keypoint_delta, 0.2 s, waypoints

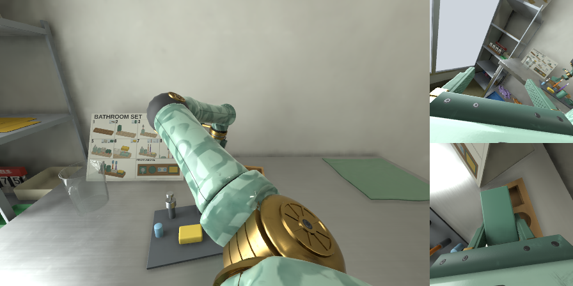R -24 351 652, -26 96 12, 33 -2 94, 52. L -363 252 -388, -54 12 83, 79 -27 55, 110. Base. Head -75 23. Camera 445, 0 38 92, 100 0 0

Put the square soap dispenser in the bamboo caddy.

R490495509529504494506505478 L500500500499499500499499501 B500500500
